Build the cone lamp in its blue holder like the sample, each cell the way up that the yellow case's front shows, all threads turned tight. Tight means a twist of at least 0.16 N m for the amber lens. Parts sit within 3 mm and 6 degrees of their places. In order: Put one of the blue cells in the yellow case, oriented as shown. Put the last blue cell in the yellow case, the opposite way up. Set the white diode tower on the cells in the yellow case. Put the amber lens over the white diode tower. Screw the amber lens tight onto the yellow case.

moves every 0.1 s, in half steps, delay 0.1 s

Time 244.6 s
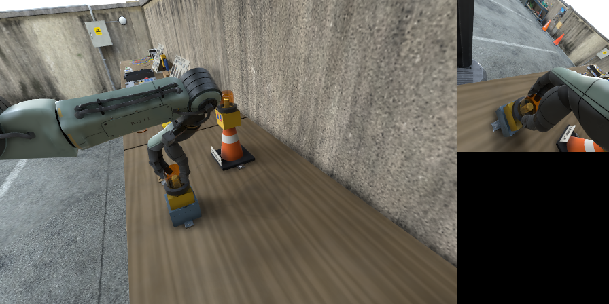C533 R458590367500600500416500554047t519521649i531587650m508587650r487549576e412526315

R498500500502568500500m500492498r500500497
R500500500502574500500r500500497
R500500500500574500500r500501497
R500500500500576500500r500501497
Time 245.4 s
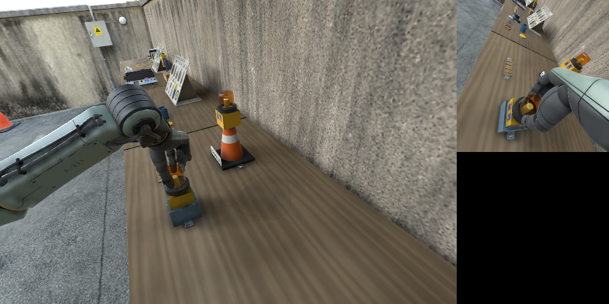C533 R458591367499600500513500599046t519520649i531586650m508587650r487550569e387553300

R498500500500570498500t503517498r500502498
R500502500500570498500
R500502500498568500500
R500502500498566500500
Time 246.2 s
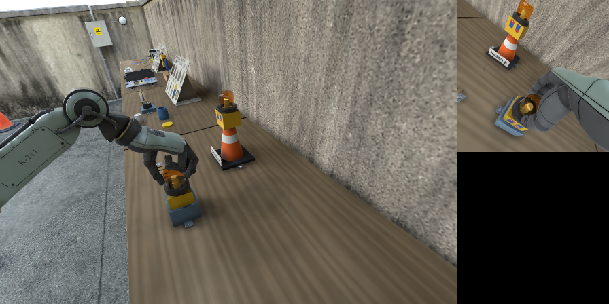C533 R458591367500600501593500537046t519521649i531586650m508587650r487552567e369560299

R500502502498568500500
R500502502498572500500
R498502502496574501500
R498502502496574501500
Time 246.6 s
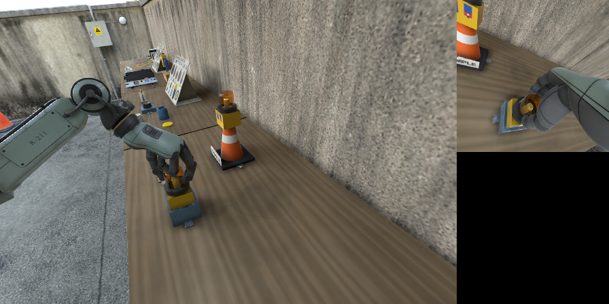C533 R459591367500600501599500484046t519521649i531586650m508587650r487552567e370558306

R498502502498576502500
R498502500498576502500
R498502500496576503500t504517497
R498502502496568503500
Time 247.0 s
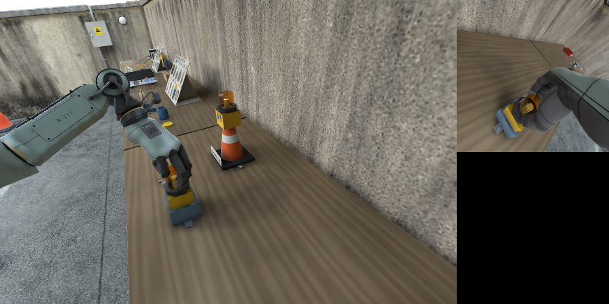C533 R459591366500600501573501432046t519521649i531586650m508587650r487552567e376551318

R498500502498552502500
R498500502498534502500
R498500500498518502500
R498500500498508502500
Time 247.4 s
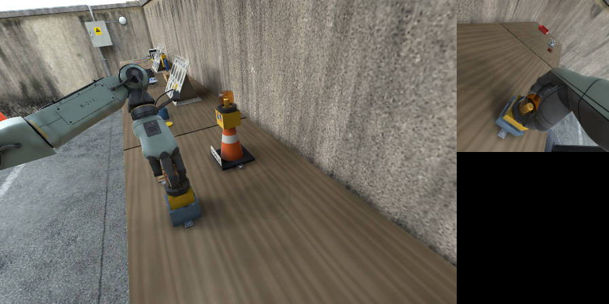C533 R458591367500600501545500411046t521521649i531586650m508587650r487552567e384542327

hold
hold
R500500502500498500500t501512499i499493499m500494499
R500500502500496500500t500503500i500498500m500498500
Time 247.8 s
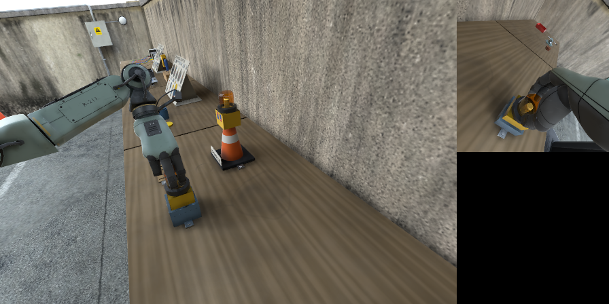C533 R458591366500600500543500410046t521521649i531587650m508587650r487552567e385541328

R498500500500496500500t500499500i500501500m500501500
R500502500500496500500
R500502502500494500500t500499500m500501500
R500500500500488500500t500499500i500501500m500501500
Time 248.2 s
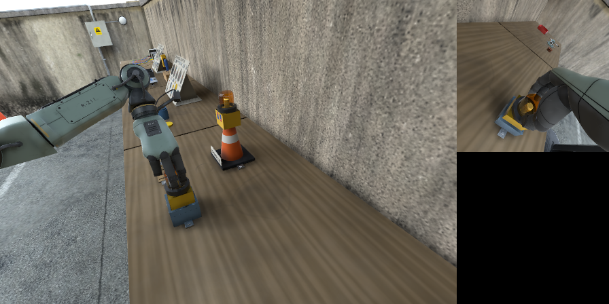C533 R458591367500600500546500411050t522519649i531589650m508588650r487552567e384542327

R500500500500476500500t500497500i500503500m500503500
R500500502500462500500t499495500i500508500m500507500r500498504
R500500500500444500500t499497500i500506500r500497507
R500500500500430500500t498500500r500497509
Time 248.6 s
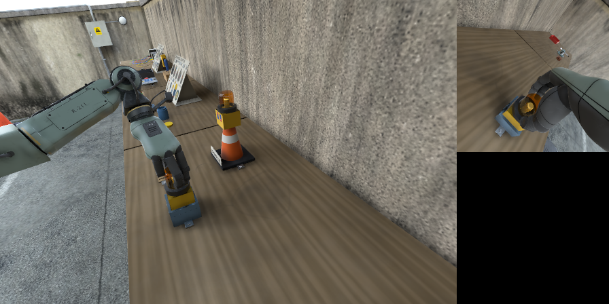C533 R458591367499600500566500425059t521516649i531594650m508593650r487551569e381546324

R500500498500424500500r500498508
R500500498502422500500
R500500500502424500500r500500503
R500500500502426498500i500499500
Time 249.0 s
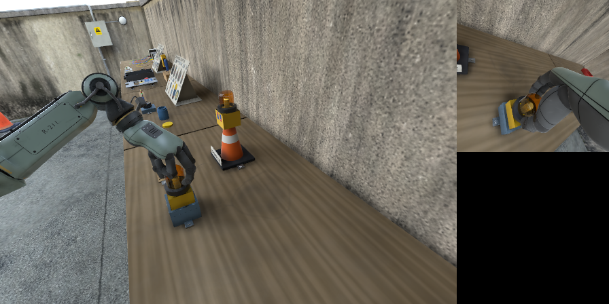C533 R458591367499600499595501467060t520516649i531596650m508595650r487548578e372555312

R500502500502428498500r500500501
R500502500502432500500
R500500500502434502500
R500500500502434502500
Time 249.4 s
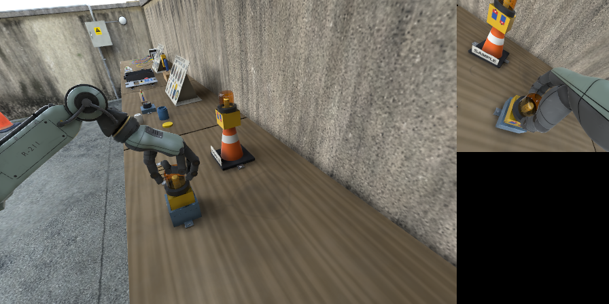C533 R458591367500600499597500522059t520516649i531595650m508596650r487548579e368560302

R500502500500436500500
R500500500500436500500
R500500500502436502500
R502500500502434502500
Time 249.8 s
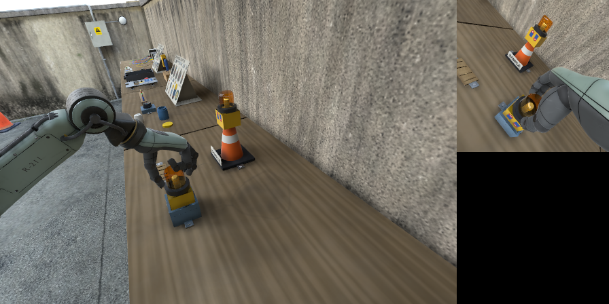C533 R458591367501600499570500572059t520516649i531595650m508596650r487548579e371560298

R502500500500432502500
R500500500500432502500
R500500500500430502500
R500500500500426502500
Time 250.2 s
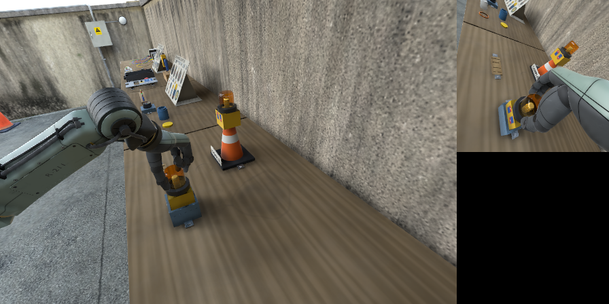C533 R458591367501600500524500597059t520516649i531595650m508596650r487548579e380556298

R500500500500422502500
R500498500500422502500
R500498500500422502500
R500498500498424502500
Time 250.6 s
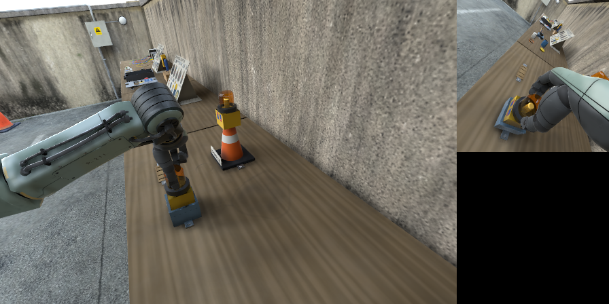C533 R458591367501600500472500596059t520516649i531595650m508596650r487548579e395547303

R498498500498426500500
R498498498498430500500
R500498498498436500500
R500498500500442500500
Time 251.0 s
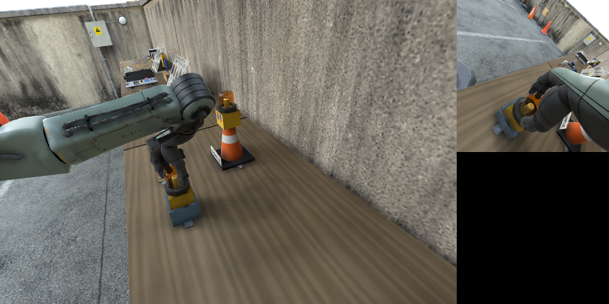C533 R458591367501600500425500566059t520516649i531595650m508596650r487548579e408533311

R500498500500448500500
R500498500498454500500
R500498500498466500500
R498498500500480500500
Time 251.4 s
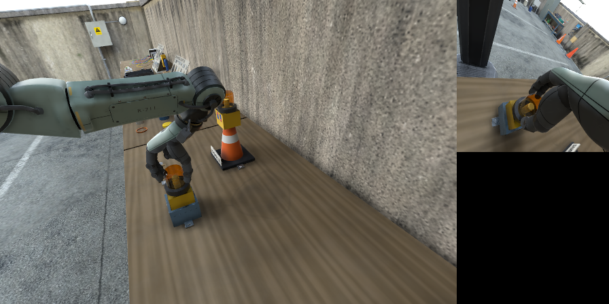C533 R458591367500600500405500530059t520516649i531595650m508596650r487548579e416517320

R500500498500490500500
hold
hold
hold
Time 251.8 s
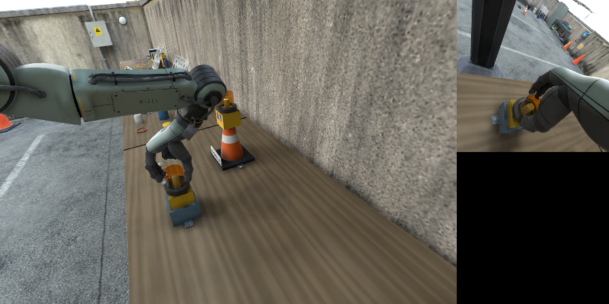C533 R458591367500600500402500520059t520516649i531595650m508596650r487548579e418511323

hold
R498498502500504500500t500504500i500496500m500496500
R498498502500506500500t500505500i500494500m500494500
Rt500505500i500494500
Rt500499500i500494500m500494500
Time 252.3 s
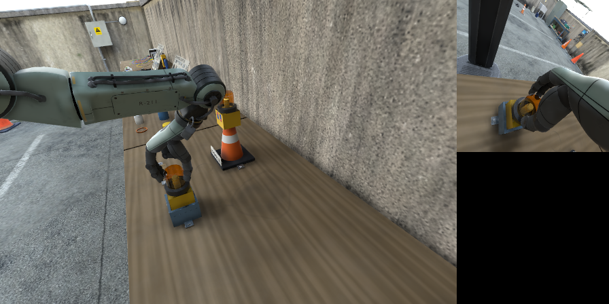C533 R458591367500600500402500522054t519518649i531592650m508592650r487548579e417513323

R500500500500502500500t500499500i500493500m500494500
Ri500493500m500494500
R500500500500504500500i499499499m500494499
R500500500500508500500t500506499i499497499m500498499
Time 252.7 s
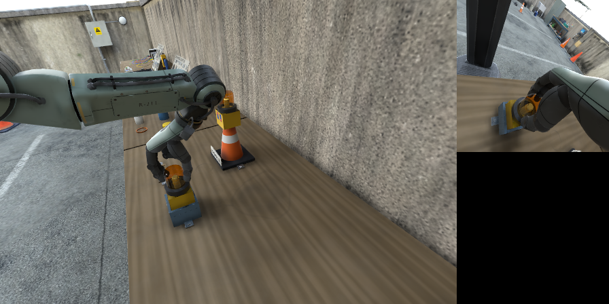C533 R458591367500600500403500523049t519517649i531585651m508586650r487548579e417513322

R502500500500518500500t501513498i499495498m500497498r500501498
R502500500500532500500t501518498i499491499m500494498r500500496
R500500500500544500500t502517498m500493498
R498500500502550500500i499490498m500492498r500500497
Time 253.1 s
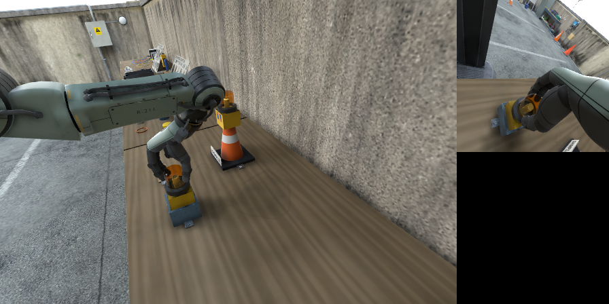C533 R458591367500600500406500534047t519519649i531585650m508585650r487549578e415520319

R500500500502556500500r500500497
R500500500500562500500i499490498r500500497
R500500500500568500500r500501497
R500500500502572500500r500501497
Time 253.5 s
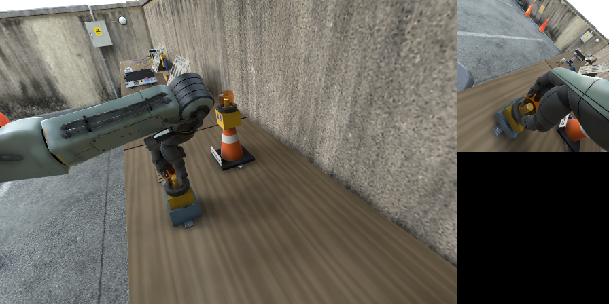C533 R458591367500600500432500573046t519519649i531584650m509585650r487549573e406535310

R500500500502576500500
R500500500500576500500r500501497
R500502500500576500500
R500502500500576498500
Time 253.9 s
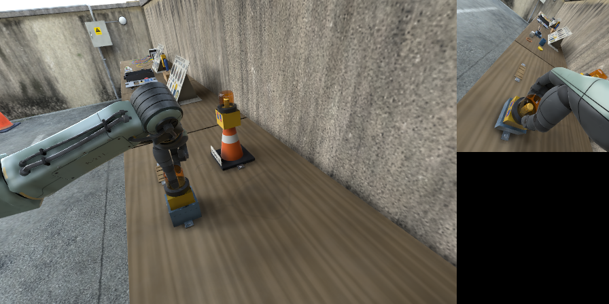C533 R458591367500600500476500597046t519519649i532584650m509585650r487550571e393549302

R498502500500576498500r500501498
R498502500500574500500
R500502500500570500500
R500502500498568498500
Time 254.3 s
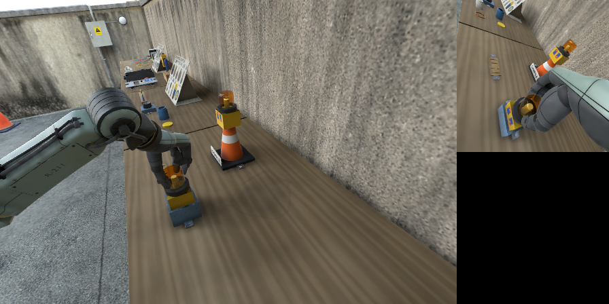C533 R458591367499600500540500592046t519519649i532584650m509585650r487551567e379557298

R498502500498566498500
R498502500498566500500
R498502500498566500500
R498504500498566500500
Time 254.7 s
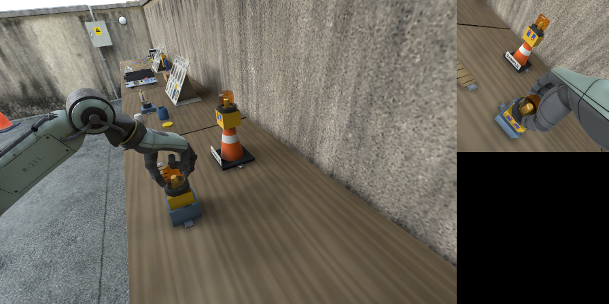C533 R458591367500600501576500564046t518519649i532584650m509585650r487551567e370560298

R498502500498566500500
R498502502496568501500t504517498
R498504502496570501500
R498502502498572500500
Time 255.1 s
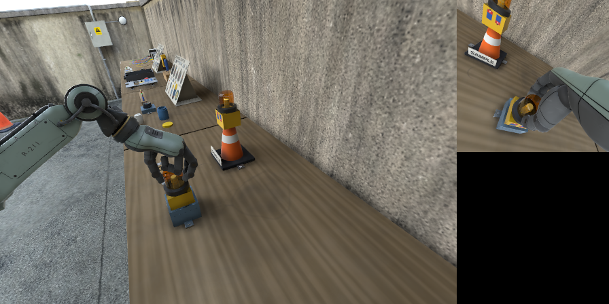C533 R459591367500600501599500512046t519520649i532584650m509585650r487551567e369559303

R498502500498572500500
R498502502496574503500
R498502502496564503500
R498502502496548503500
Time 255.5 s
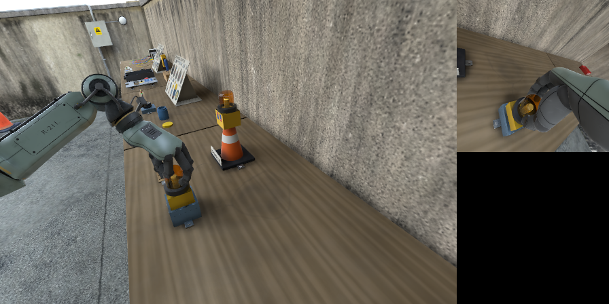C533 R459591367500600501590500457046t518520649i532585650m509585650r487551567e373554313

R496502501498532502500
R496502503498518502500t508516498m499491497
R496502503498508502500
hold
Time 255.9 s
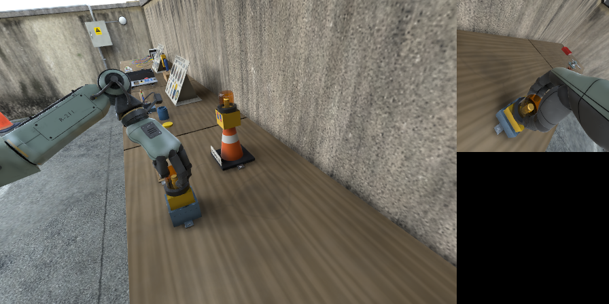C533 R459591367501600501576500435046t516520649i532584650m509586650r487551567e377550319

hold
R496502503498508502500t509516498
R496502503498514502500
R496502503498518502500
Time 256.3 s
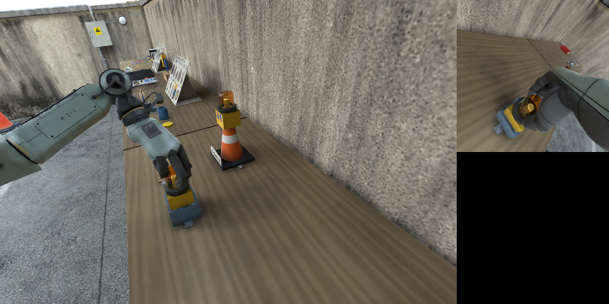C533 R459591367501600501574500433046t516520649i532584650m509586650r487551567e377549320

R496502503498522502500t511516498i497490498
R496502503498524502500
R498502502500524502500
R496502503498520502500
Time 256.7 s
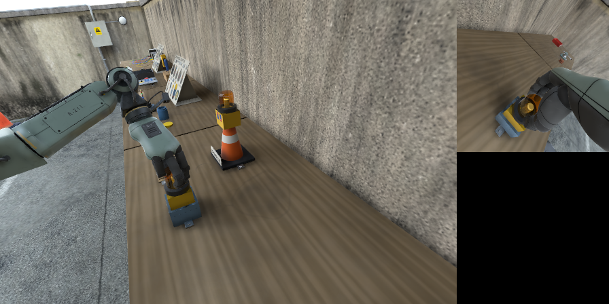C533 R459591367501600500564500423046t519520649i532585650m508586650r487551567e380547323

R496502501498514502500
hold
hold
Rt504512498i498493498m499492498
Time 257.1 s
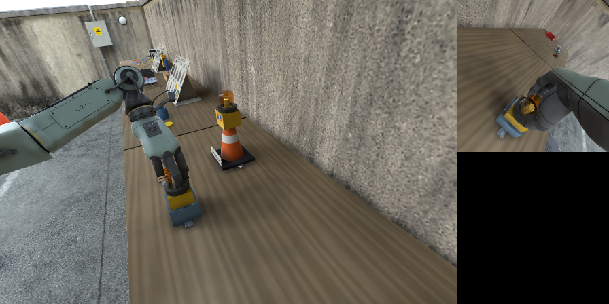C533 R459591367501600501556500417046t520520649i531584650m508586650r487551567e382545325

Rt501504500i499498500m500497500
Rt500499500i500501500m500501500
hold
R496500503t501499500i500501500m500501500
R496494503
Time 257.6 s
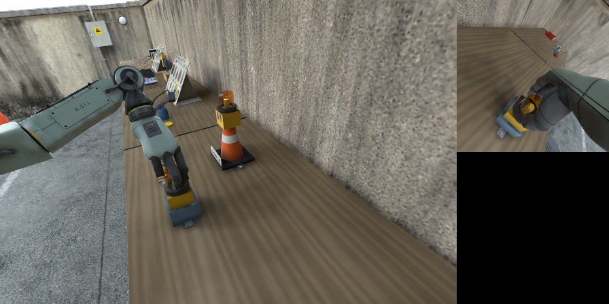C533 R459591367501600500556500417049t520519649i532586651m508588650r487551567e382544325

R498482500498492502500t500497500i500502500m500502500
R498472500500482500500t500494500i499508499m500507499r500499504
R498460500500474500500t499492500i499514499m500510500r500497507
R496450499500468500500t500491500i499517499m500510500r500498509
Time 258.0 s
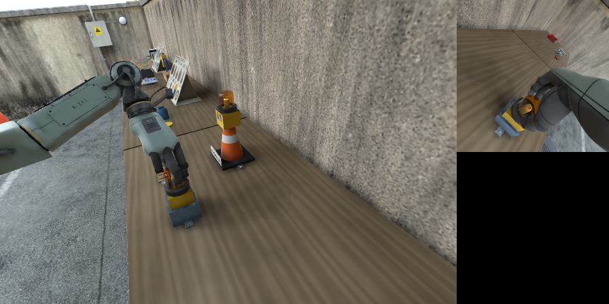C533 R458588367500600500561500421055t520516649i532590651m508591650r487551568e381545324

R492444497500466500500t500491500m500510500r500499507
R487442496500468500500i500506500r500500505
R485448496500474500500t500497500r500500503
R485460496500480500500t500501500i500499501m500502500r500500502
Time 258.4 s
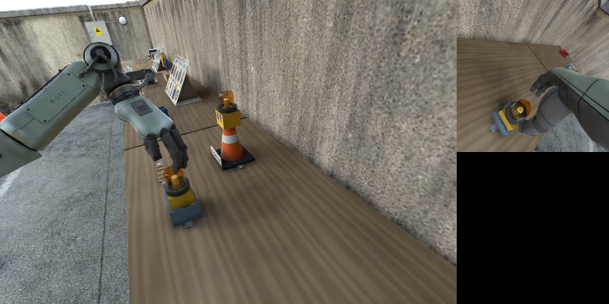C533 R456576366500600500579500438080t520506649i531606650m508604650r487549578e378549321

R492480497498488500500i500499500
hold
hold
hold
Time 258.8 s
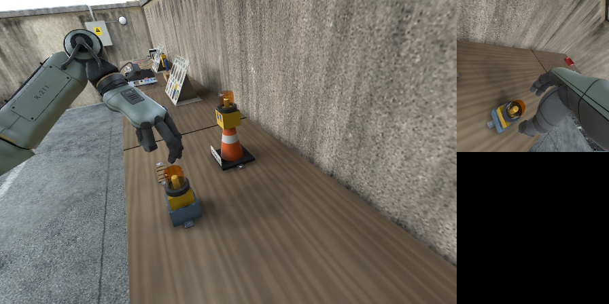C533 R454570366500600500585500447080t520506649i531606650m509606650r487549579e376550320

hold
hold
hold
hold
